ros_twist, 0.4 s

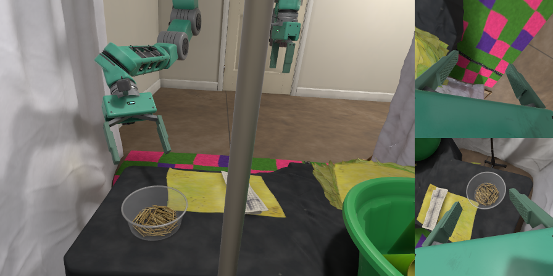R 566 -493 141, 71 13 -69, 19 -98 0, 104. L 330 10 291, 1 -2 -100, -98 22 -1, 104. Camera 1095 -560 405, -85 35 -39, 36 93 5

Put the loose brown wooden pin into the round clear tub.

right_twist: {linear: {x: -0.003, y: 0.000, z: -0.004}, angular: {x: 0.00, y: 0.00, z: 0.00}}
right_gripper: {position: 0.104}
left_twist: {linear: {x: 0.000, y: 0.000, z: 0.000}, angular: {x: 0.00, y: 0.00, z: 0.00}}
left_gripper: {position: 0.104}
